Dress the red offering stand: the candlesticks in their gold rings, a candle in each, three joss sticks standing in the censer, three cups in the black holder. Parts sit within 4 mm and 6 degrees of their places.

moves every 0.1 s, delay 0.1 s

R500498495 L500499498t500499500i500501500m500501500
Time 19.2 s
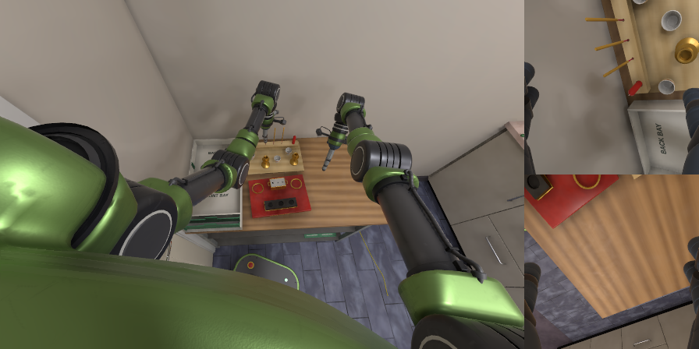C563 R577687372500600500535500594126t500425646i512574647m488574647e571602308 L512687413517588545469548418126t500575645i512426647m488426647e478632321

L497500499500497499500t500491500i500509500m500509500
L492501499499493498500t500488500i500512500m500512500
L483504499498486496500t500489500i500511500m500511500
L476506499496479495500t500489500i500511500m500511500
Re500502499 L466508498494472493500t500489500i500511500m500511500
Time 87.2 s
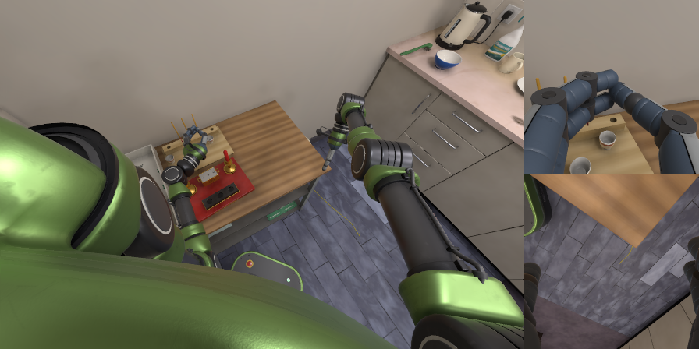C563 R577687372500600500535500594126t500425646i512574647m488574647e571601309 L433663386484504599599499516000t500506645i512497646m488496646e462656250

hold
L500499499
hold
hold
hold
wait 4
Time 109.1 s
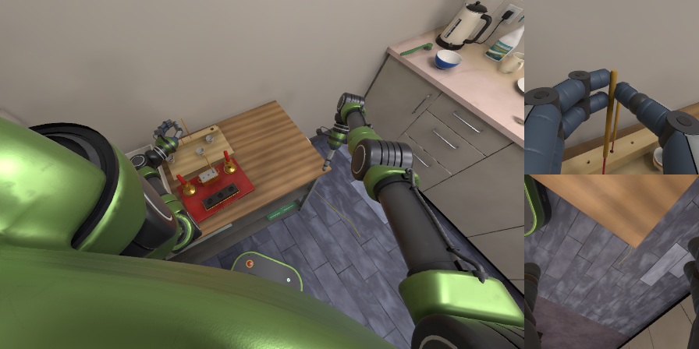C563 R577687372500600500535500594126t500425646i512574647m488574647e572601308 L404671400497505600600502503002t500510645i512491647m488491647e442655278

L542484444500508500500
L542488444501508500500
L543491444501507500500
L544495445502507499500
L544499446502506499500
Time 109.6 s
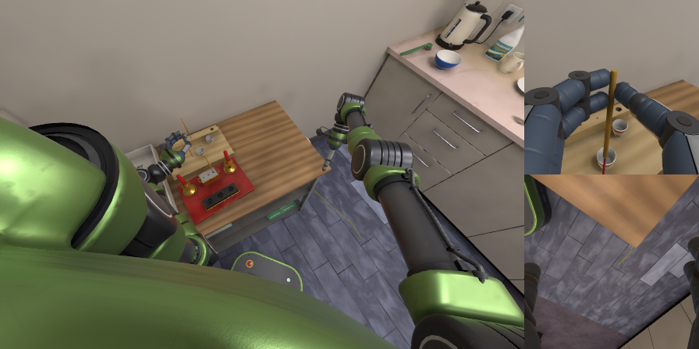C563 R577687372500600500535500594126t500425646i512574647m488574647e572600309 L420665378508506599600502492002t500510645i512491647m488491647e457657261

L541504451502506499500
L536507458
L528507469501504500500
L519506480
L511504489
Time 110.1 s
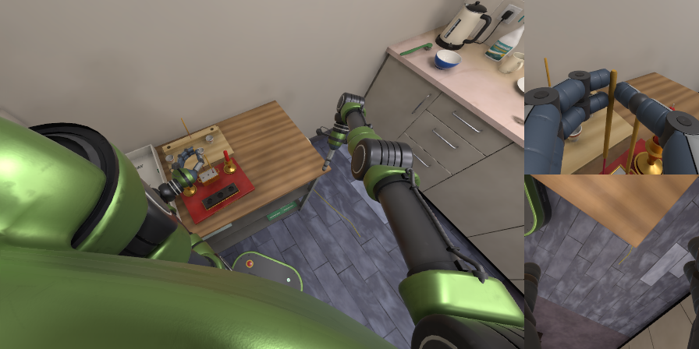C563 R577687372500600500535500594126t500425646i512574647m488574647e571600309 L435666361515504599599501485002t500510645i512491647m488491647e471654247

hold
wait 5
L500500499
hold
hold
hold
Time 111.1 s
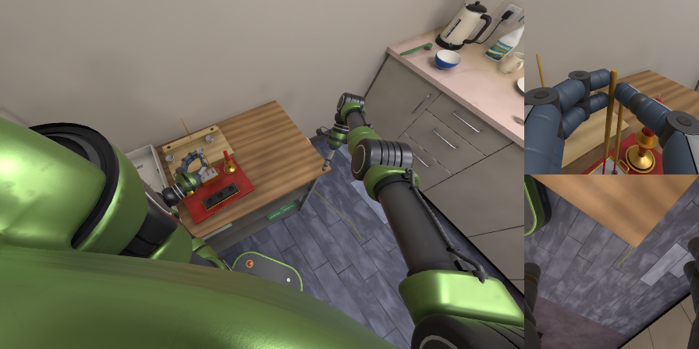C563 R577687372500600500535500594126t500425646i512574647m488574647e571601309 L439668357517504599599502483002t500510645i512491647m488491647e474654245

L499504498
L499508498
L499515498
L498518499
L498520499
L497518499
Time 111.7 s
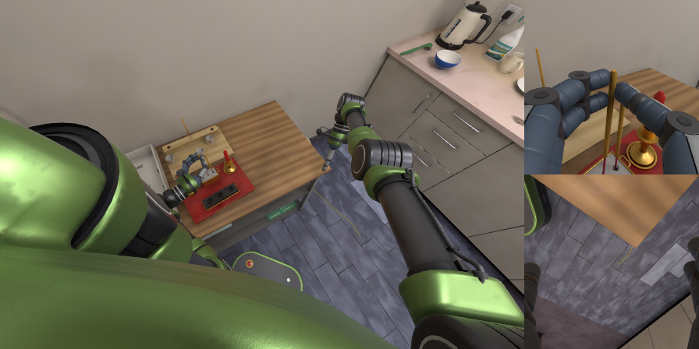C563 R577687372500600500535500594126t500425646i512574647m488574647e571601309 L438672357517504599599502483002t500510645i512491647m488491647e473654246

L497514499
L498510499
hold
hold
hold
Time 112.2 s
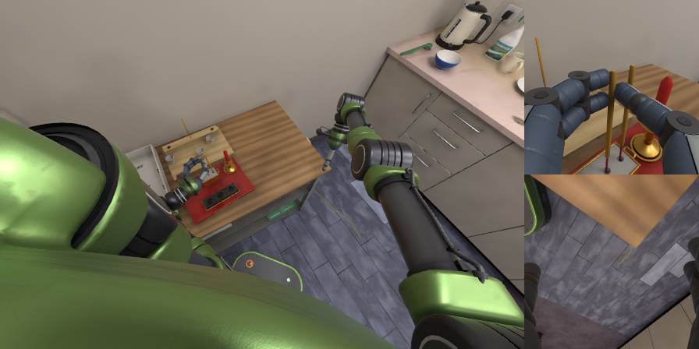C563 R577687372500600500535500594126t500425646i512574647m488574647e572600309 L437678357517504599599502483002t500510645i512491647m488492647e472654247

hold
Lt500496499m500503499
Lt500499500i500501500m500501500
Lt500501500i500499500m500499500
Lt500502500i500498500m500498500
Lt500503500i500497500m500497500
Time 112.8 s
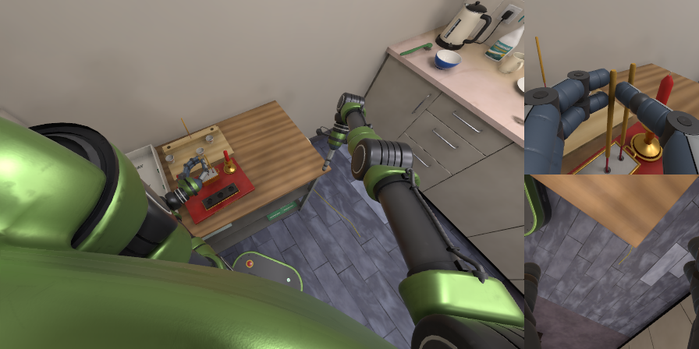C563 R577687372500600500535500594126t500425646i512574647m488574647e572601309 L437678357517504599599502483004t500511646i512490647m488491647e472654247

Lt500504500i500495500m500495500
Lt500504500i500495500m500494500
hold
hold
hold
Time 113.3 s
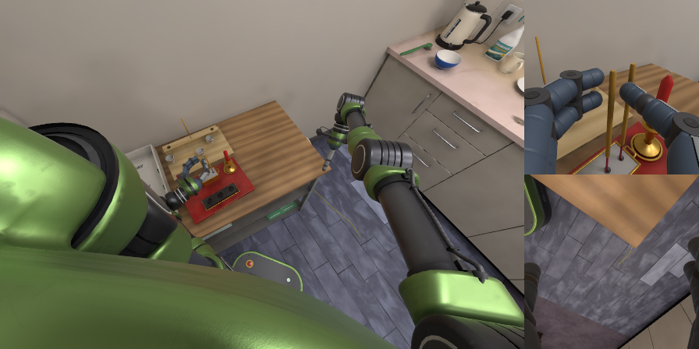C563 R577687372500600500535500594126t500425646i512574647m488574647e572601309 L437678357517504599599502483015t500516646i512484647m488484647e472654247

hold
L500498498
L500496497
L499492494
L499488491
L497481488
L496475490
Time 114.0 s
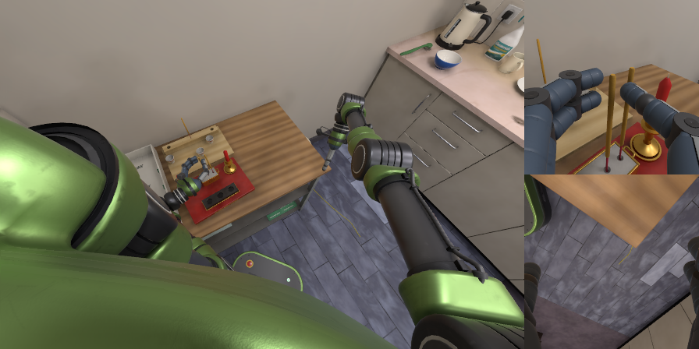C563 R577687372500600500535500594126t500425646i512574647m488574647e572600309 L437676356517504599599502483015t500516646i512484647m488484647e473654247

L491472502501499500500
L486473519
L480477538501498499500
L476482551500497499500
L473489558500497499500
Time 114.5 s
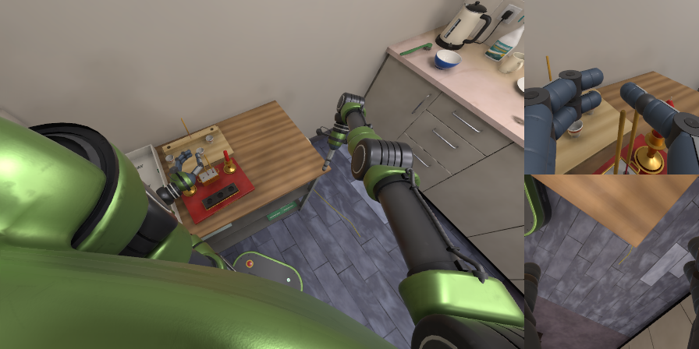C563 R577687372500600500535500594126t500425646i512574647m488574647e571601309 L433666359515503599599502484015t500516646i512484647m488484647e470655249

L472495561500497500500
L471500562500497500500
L470504562500496500500
L470507561500496500500
L470510560500496500500
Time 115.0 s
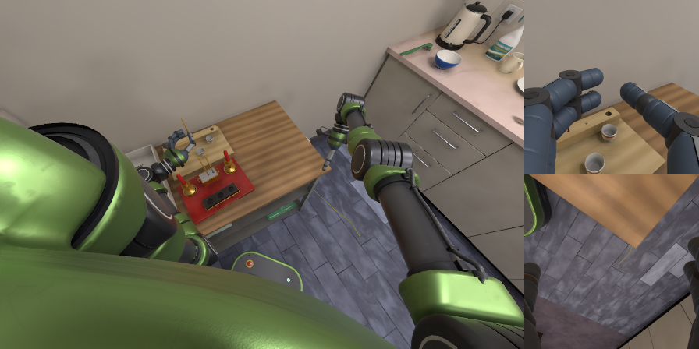C563 R577687372500600500535500594126t500425646i512574647m488574647e572600309 L422664384511503599599501488015t500516646i512484647m488484647e454657265

L470513560500496500500
L472515559500496501500
L475514554500496501500
L480513546
L485510534499497501500
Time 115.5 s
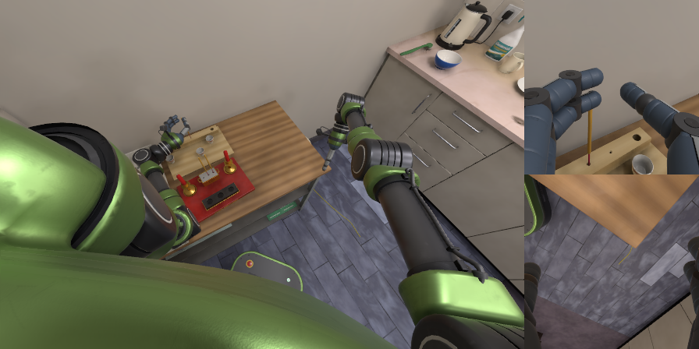C563 R577687372500600500535500594126t500425646i512574647m488574647e572601308 L410670408506503600600501494015t500516646i512484647m488484647e439652285

L490506523
L495503512
hold
L500499501
hold
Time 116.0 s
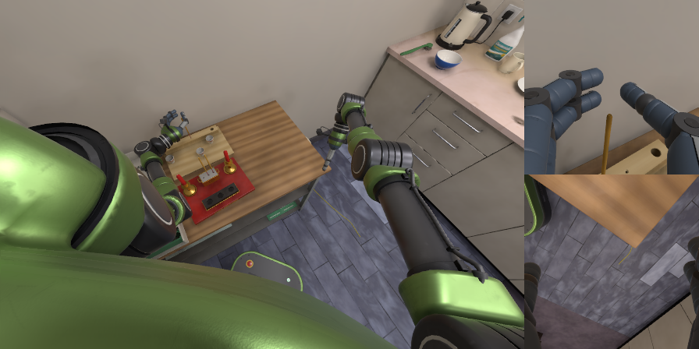C563 R577687372500600500535500594126t500425646i512574647m488574647e572601308 L405673418504503600600502496015t500516646i512484647m488484647e433648294

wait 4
L501498498
hold
hold
hold
L501503499501500500500
L501509499
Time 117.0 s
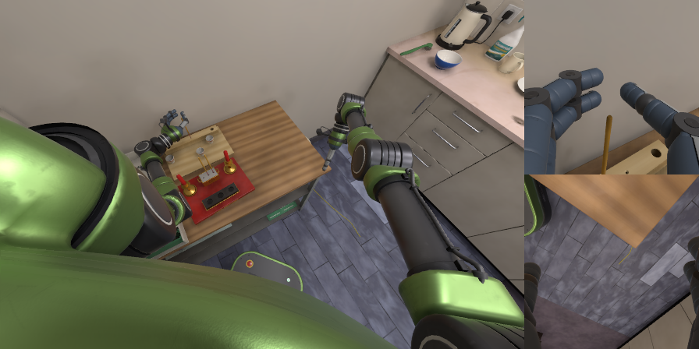C563 R577687372500600500535500594126t500425646i512574647m488574647e572601308 L405673418504504600600502496015t500516646i512484647m488484647e433648294

L501517499
L501523498
L501525498
L500524498
L500518499
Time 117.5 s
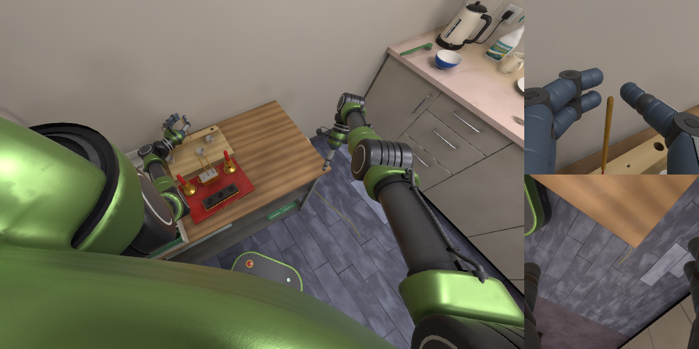C563 R577687372500600500535500594126t500425646i512574647m488574647e572601308 L405680418504503600600502496015t500516646i512484647m488484647e432647297

L500512499
L501506499
hold
hold
hold
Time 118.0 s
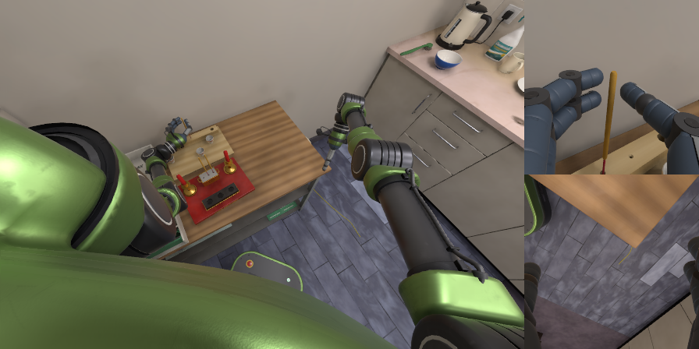C563 R577687372500600500535500594126t500425646i512574647m488574647e572601308 L405685419504503600600502496015t500516646i512484647m488484647e430645299

hold
Lt500494499i500506499m500506499
hold
Lt500494500i500506500m500506500
Lt500495500i500505500m500505500
Lt500495500i500505500m500505500
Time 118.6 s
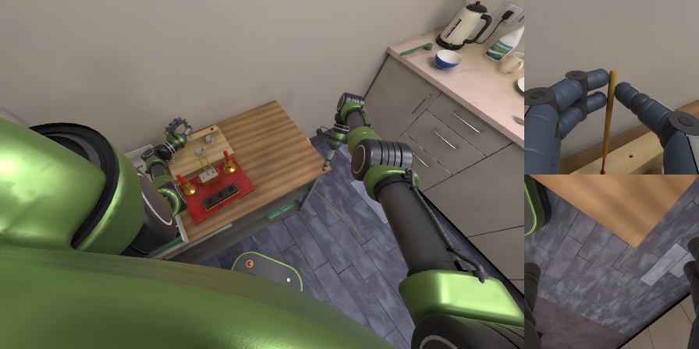C563 R577687372500600500535500594126t500425646i512574647m488574647e572601308 L405686419504503600600502496004t500511646i512489647m488489647e430645299

Lt500499499i500501499m500502499
Lt500496498i500504498m500504498
Lt500495497
hold
Lt500495498
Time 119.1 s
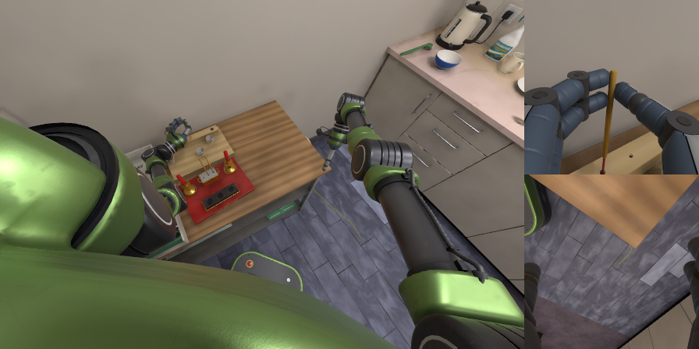C563 R577687372500600500535500594126t500425646i512574647m488574647e572601308 L405686419504503600600502496002t500510645i512490647m488491647e430645299

hold
hold
L501492498
L501486498
L501478498
L501473496
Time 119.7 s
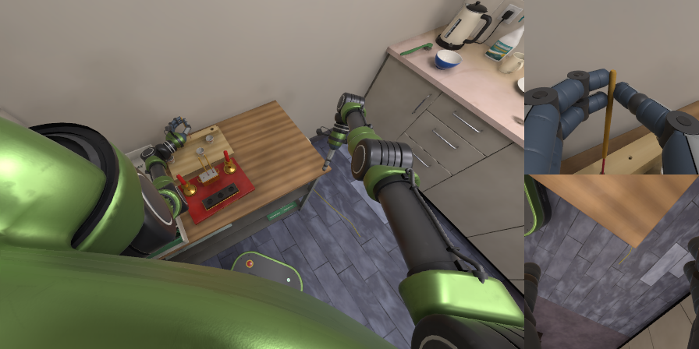C563 R577687372500600500535500594126t500425646i512574647m488574647e572601308 L405684418504503600600502496002t500509645i512490647m488491647e430646298

L504472488
L508473476500500500500
L514473461499500500500
L519473449499499500500
L522474440499498500500
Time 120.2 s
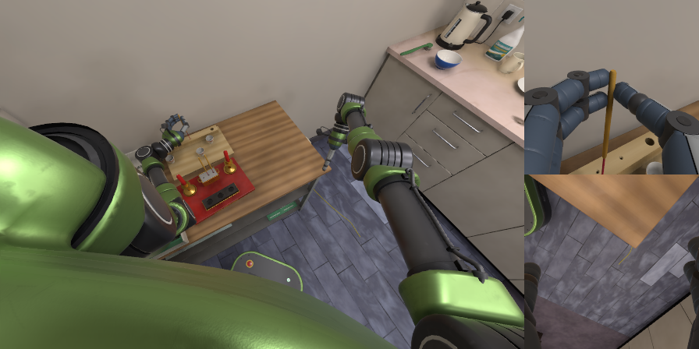C563 R577687372500600500535500594126t500425646i512574647m488574647e572601308 L408673411504504600600502496002t500509645i512490647m488490647e437651289

L524476436
L525479434500497500500
L526482434501497500500
L526486434501496500500
L527490434501496500500
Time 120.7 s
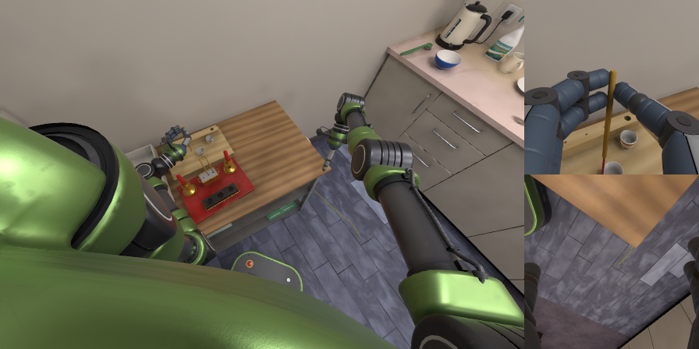C563 R577687372500600500535500594126t500425646i512574647m488574647e572601309 L417665385500505600600502500002t500509645i512490647m488490647e453657265

L528494434502495500500
L529499435502495500500
L529504442502495500500
L528509451502496500500
L523511465
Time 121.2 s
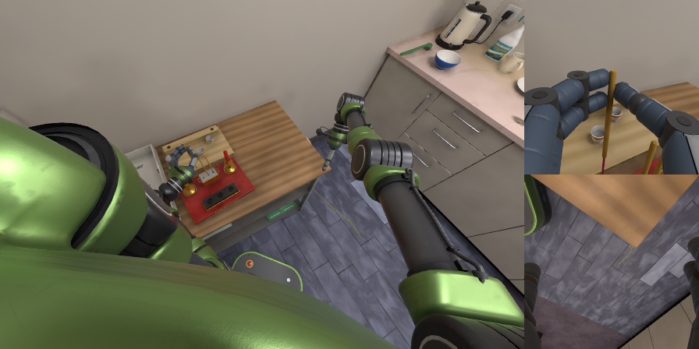C563 R577687372500600500535500594126t500425646i512574647m488574647e571600309 L428664360493504600600502507002t500509645i512490647m488490647e474654245

L516510478
L509507489
hold
hold
hold
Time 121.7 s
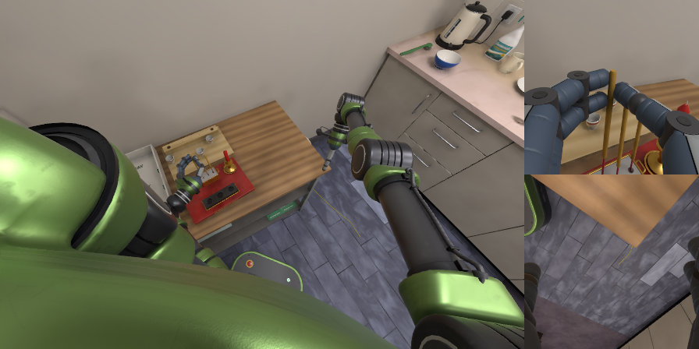C563 R577687372500600500535500594126t500425646i512574647m488574647e571600309 L433667353491503600600502509002t500509645i512490647m488490647e482650237

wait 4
L500500499
hold
hold
L499504499
L499509499
L499515499
L498519499
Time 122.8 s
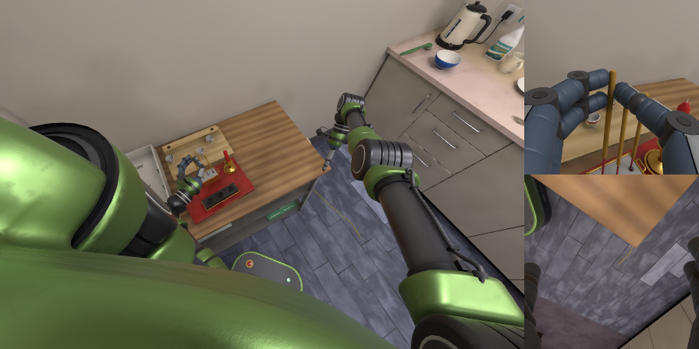C563 R577687372500600500535500594126t500425646i512574647m488574647e571601309 L433669353492503600600501508002t500509645i512490647m488490647e482650238

L497520499
L497518499
L497514499
L498510499
hold
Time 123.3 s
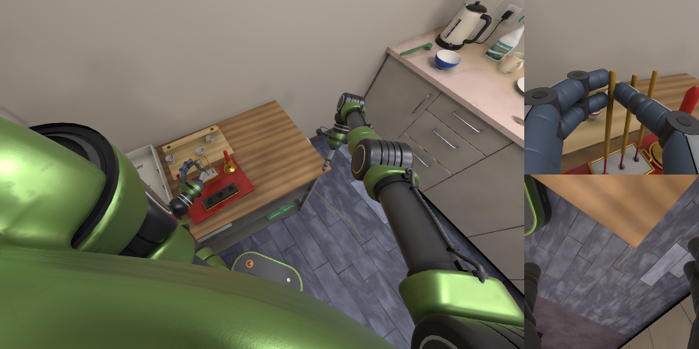C563 R577687372500600500535500594126t500425646i512574647m488574647e571600309 L433676353492503600600501508002t500509645i512490647m488491647e480651240

hold
hold
Lt500496499i500505498m500504498
hold
hold
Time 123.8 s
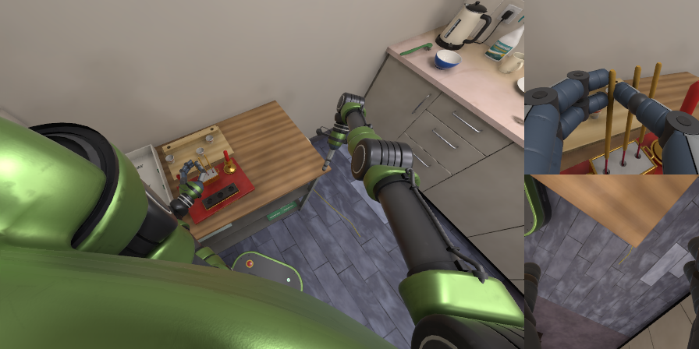C563 R577687372500600500535500594126t500425646i512574647m488574647e571601309 L432678353492503600600501508002t500509645i512490647m488491647e480651240

Lt500498499i500502499m500502499
Lt500500499i500499500m500500501
Lt500501500i500498500m500498500
Lt500503500i500497500m500497500
Lt500504500i500496500m500496500
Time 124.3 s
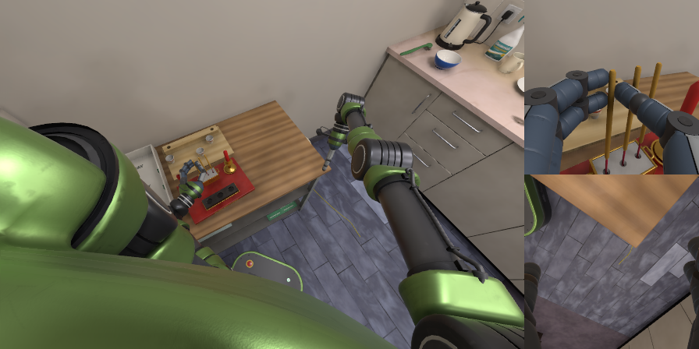C563 R577687372500600500535500594126t500425646i512574647m488574647e571600309 L432678353492503600600501508004t500511645i512489647m488490647e480651240

Lt500508500i500493500m500492500
Lt500515500i500486500m500485500
Lt500520500i500481500m500480500
hold
hold
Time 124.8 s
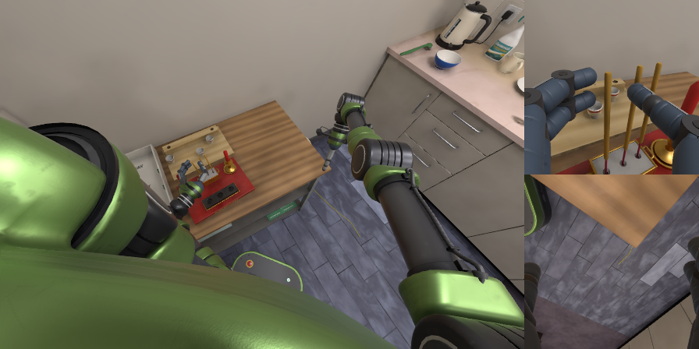C563 R577687372500600500535500594126t500425646i512574647m488574647e571600309 L432678353492503600600501508034t500526646i512475647m488475647e480651240

hold
hold
hold
L500498498
L500494495
L501489492
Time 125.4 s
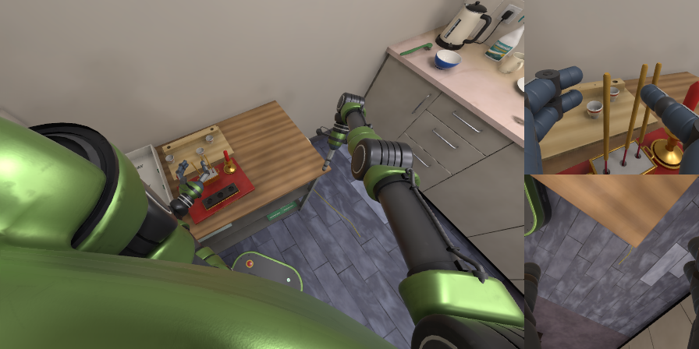C563 R577687372500600500535500594126t500425646i512574647m488574647e571600309 L432678353492503600600501508052t500535645i512466647m488466647e480651240

L500484488499499499500
L499480485498498498500
L495479484496496496500
L488481485492493494500
L482484488489491491500
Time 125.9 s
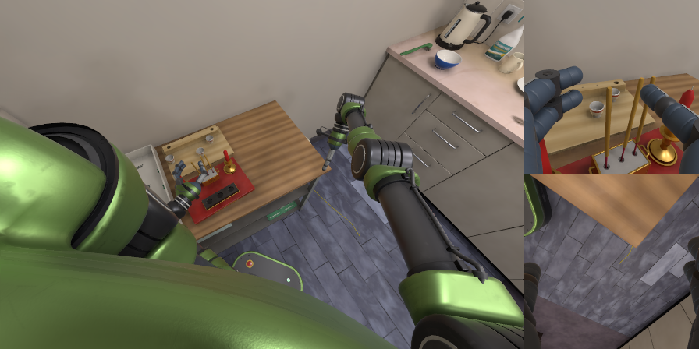C563 R577687372500600500535500594126t500425646i512574647m488574647e571600309 L431671349489506599599499511052t500535645i512466647m488466647e485649239

L477488491486489488500
L475493495484488486500
L475496498483488485500
L476498500484487485500
L477500502486486485500
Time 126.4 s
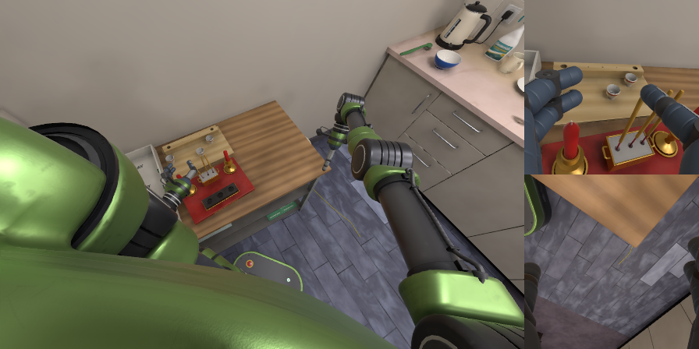C563 R577687372500600500535500594126t500425646i512574647m488574647e571600309 L423668346479527594596488526052t500535645i512466647m488466647e488648240

L478503504487485485500
L478504506487485485500
L478505508486485485500
L479507509486486485500
L480508510486485484500
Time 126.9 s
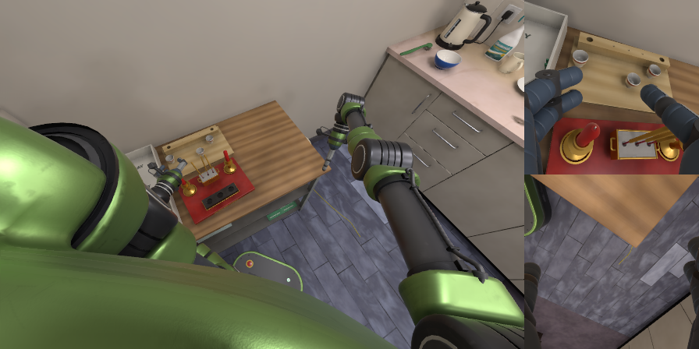C563 R577687372500600500535500594126t500425646i512574647m488574647e571600309 L413671348469552579583475550052t500535645i512466647m488466647e483650241

L480509511488484484500
L481510513489483484500
L481511514489483484500
L482512514489483484500
L482514515489483484500
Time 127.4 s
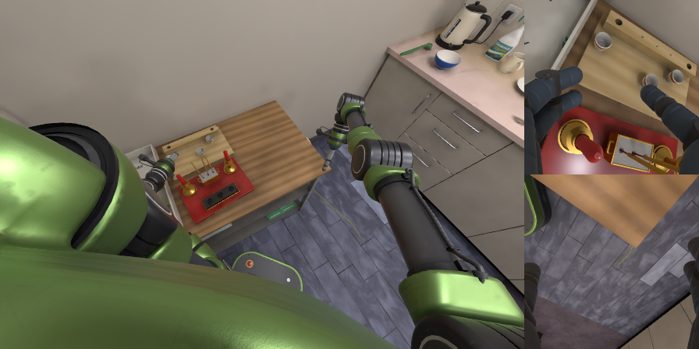C563 R577687372500600500535500594126t500425646i512574647m488574647e571601309 L405675353467572561563468571052t500535645i512466647m488466647e473654245

L483515516489483485500
L483515518489483485500
L484516519489483485500
L483518520490482485500
L484520521490482485500
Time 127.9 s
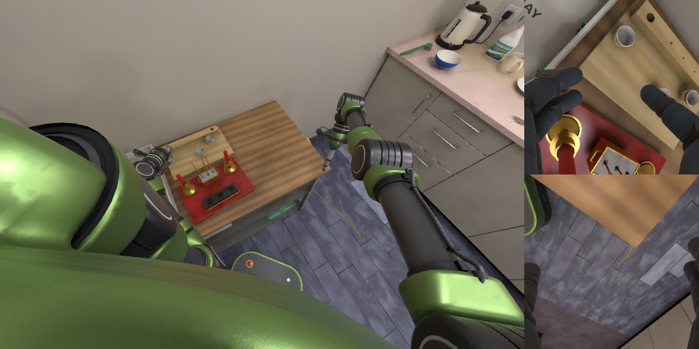C563 R577687372500600500535500594126t500425646i512574647m488574647e572600309 L398682360472587542537470588052t500535645i512466647m488466647e462656255

L484521522490481485500
L485521524489482486500
L485522524489482487500
L485524526489482487500
L485526528489481487500
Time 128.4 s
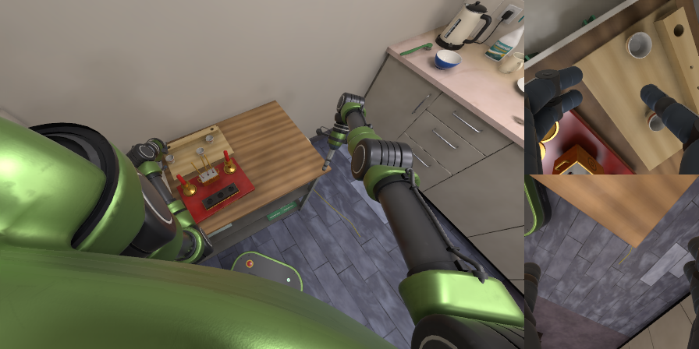C563 R577687372500600500535500594126t500425646i512574647m488574647e572601309 L392692369483596522508479597052t500535645i512466647m488466647e451657269

L485528531490480488500
L486530532490480489500
L486530531491480490500
L488527528492481492500
L490522523494484494500
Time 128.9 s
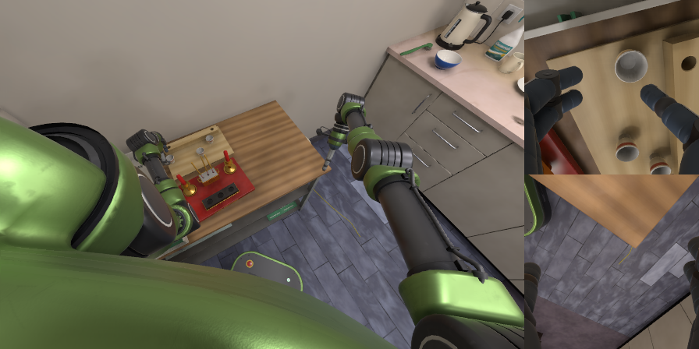C563 R577687372500600500535500594126t500425646i512574647m488574647e572601308 L386705381496600504479495598052t500535645i512466647m488466647e440652287

L493515516497488496500
L495508509499493498500
L498503504500496499500
hold
hold
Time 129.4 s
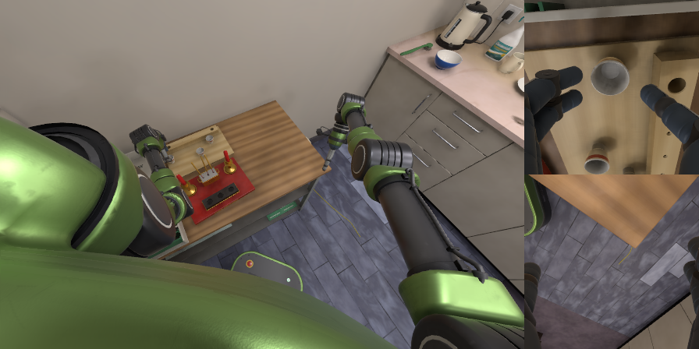C563 R577687372500600500535500594126t500425646i512574647m488574647e572601308 L383710387500600500466500594052t500535645i512466647m488466647e434648297

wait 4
L501498498
hold
hold
hold
L501504498t500499500i500501500m500501500
L501510498t500496499i500504499m500504499
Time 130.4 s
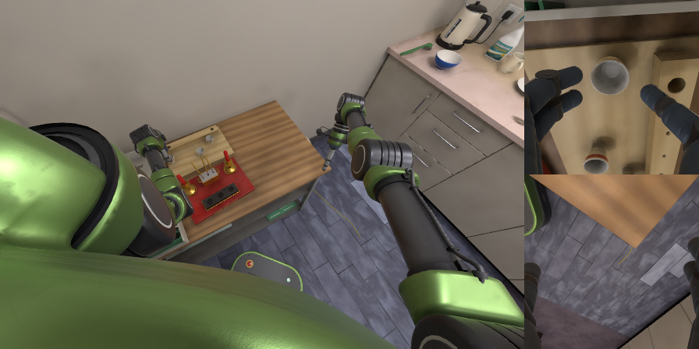C563 R577687372500600500535500594126t500425646i512574647m488574647e572601308 L383710387500600500465500594052t500535645i512466647m488466647e434648297

L501518498t500499500i500501500m500501500
L500521499t500497500i500503500m500503500
L500518499t500500501i500499500m500500501
L500513499m500499500
L501507499t500501500i500499500m500499500
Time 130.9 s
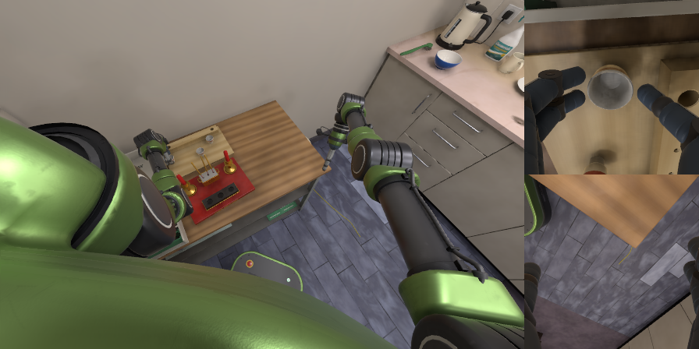C563 R577687372500600500535500594126t500425646i512574647m488574647e572601308 L383716387501600500465500594046t500532645i512469647m488469647e434647297

hold
L501500499
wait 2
Lt500495500i500505500m500505500
hold
Lt500495500i500505500m500505500
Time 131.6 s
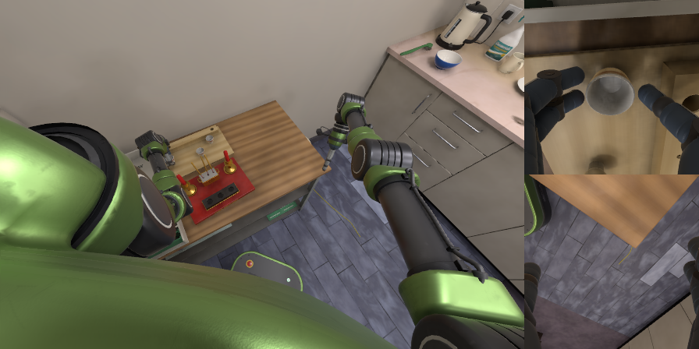C563 R577687372500600500535500594126t500425646i512574647m488574647e572601308 L383719387501600500465500594046t500532645i512469647m488469647e434647298

Lt500495500i500505500m500506500
Lt500495500i500505500m500506500
Lt500495500i500505500m500506500
Lt500499500i500505500m500506500
Lt500497499i500502499m500502499
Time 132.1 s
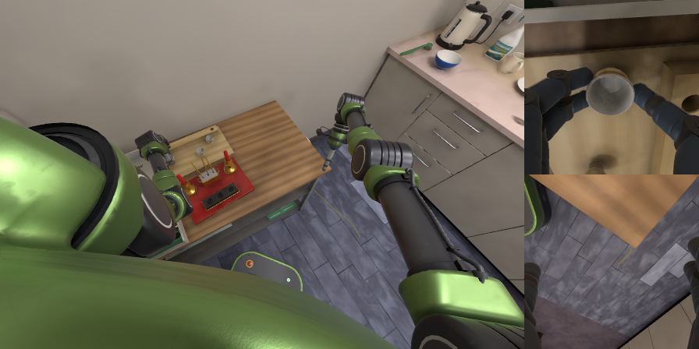C563 R577687372500600500535500594126t500425646i512574647m488574647e572601308 L383718387500600500465500594032t500525646i512476647m488477647e434647298

Lt500493498i500503499m500504498
Lt500489497i500505498m500506498
L500498499t500491497
L500497499t500491497i500507498m500507498
L501493498t500492498m500508498
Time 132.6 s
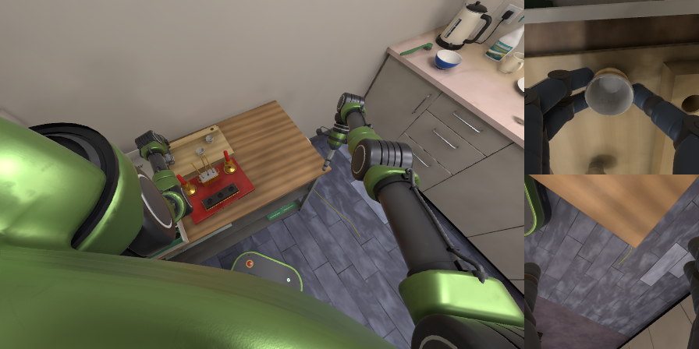C563 R577687372500600500535500594126t500425646i512574647m488574647e572601308 L383718387501600500465500594030t500523645i512476646m488477647e434647298

L501487498
L506477494500501500500
L512465489500503500500
L521455481500505500500
L528448474501507500500
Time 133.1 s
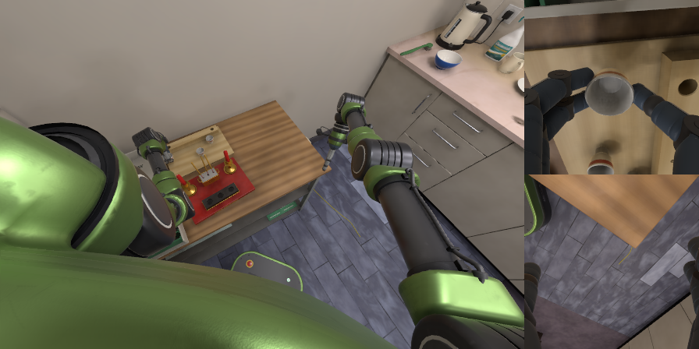C563 R577687372500600500535500594126t500425646i512574647m488574647e572601308 L385711385500600500467500594030t500523645i512476646m488477647e436648295

L534447468501508500500
L537447464501510500500
L538449461501510499500
L539451459501511499500
L539454457500512499500
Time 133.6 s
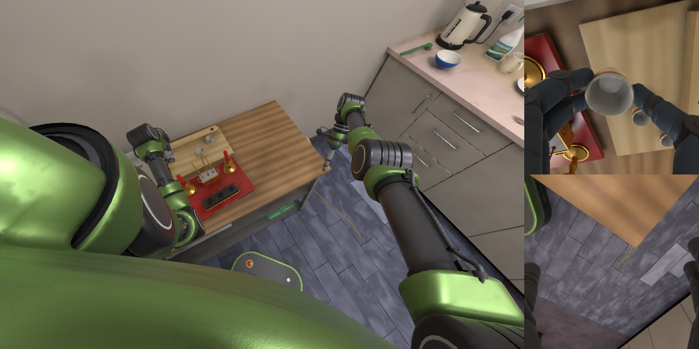C563 R577687372500600500535500594126t500425646i512574647m488574647e572601308 L399690373500600502478498598030t500523645i512476646m488477647e444654283

L540456455500512500500
L541459453500513500500
L543462452500514500500
L545468451500516499500
L548474450500517499500
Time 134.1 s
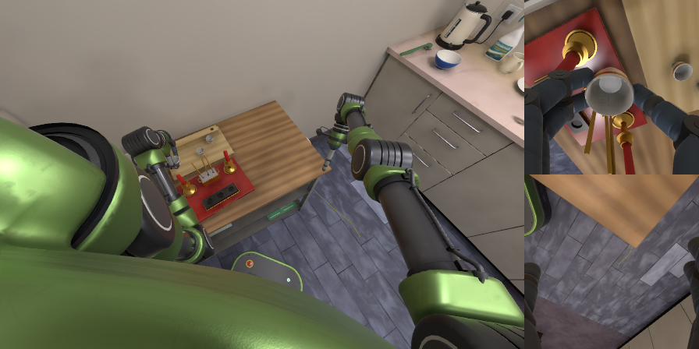C563 R577687372500600500535500594126t500425646i512574647m488574647e572601308 L415673355500600503496497600030t500523645i512477646m488477647e452657269

L551486453499519499500
L555500458499520500500
L557517468498520500500
L556532480498518500500
L553543491498515500500
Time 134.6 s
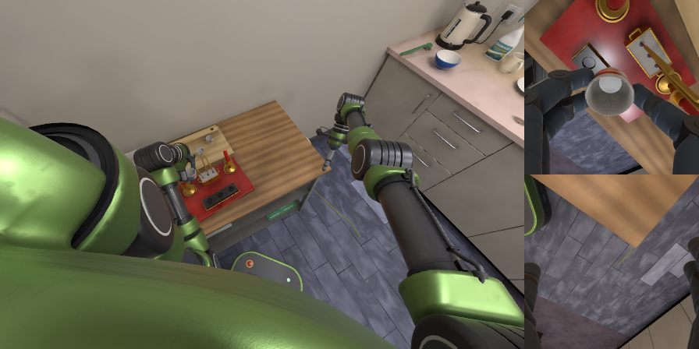C563 R577687372500600500535500594126t500425646i512574647m488574647e572600309 L434670340500600502519498598030t500523645i512477646m488477647e461656251

L549551501498512500500
L546554507499510500500
L544556510499508500500
L541554511500507499500
L537550511500506499500
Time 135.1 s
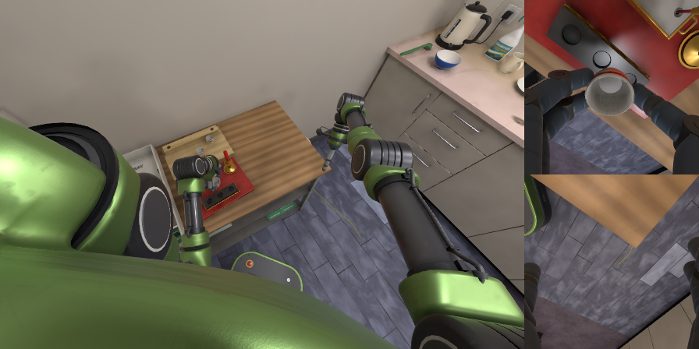C563 R577687372500600500535500594126t500425646i512574647m488574647e571600309 L455692340500600499537501593029t500523645i512477646m488477647e459654240

L530540509
L522529506501503500500
L514518503
hold
L503503500
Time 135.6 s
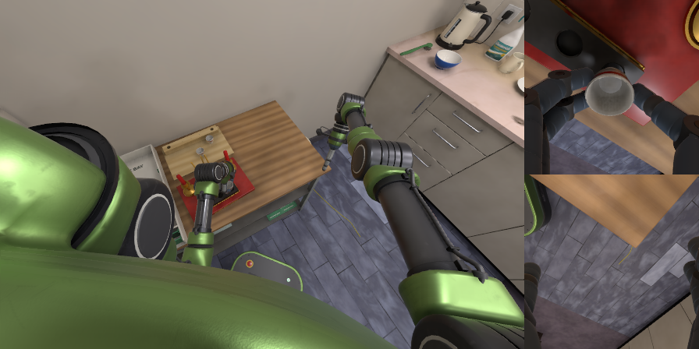C563 R577687372500600500535500594126t500425646i512574647m488574647e571600309 L465706344500600499542501591029t500523645i512477646m488477647e455655241

hold
hold
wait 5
L499503500499500500500
L499507500
L500510499
